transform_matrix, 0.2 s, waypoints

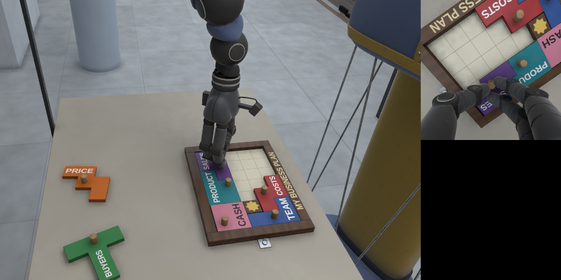R 572 -85 41, 6 10 -99, 80 59 10, 0, tips 0 -13 176, 15 14 179, -15 4 175. Camera 945 508 620, -40 -69 -61, -88 46 6
matrix: -0.598 0.800 0.058 0.572 0.801 0.592 0.095 -0.085 0.042 0.103 -0.994 0.041; gripper: 0.000; thumb: 0.000 -0.013 0.176; index: 0.015 0.014 0.179; middle: -0.015 0.004 0.175

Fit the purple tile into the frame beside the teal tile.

matrix: -0.619 0.784 0.054 0.573 0.784 0.612 0.098 -0.084 0.043 0.103 -0.994 0.041; thumb: 0.000 -0.014 0.176; index: 0.015 0.013 0.179
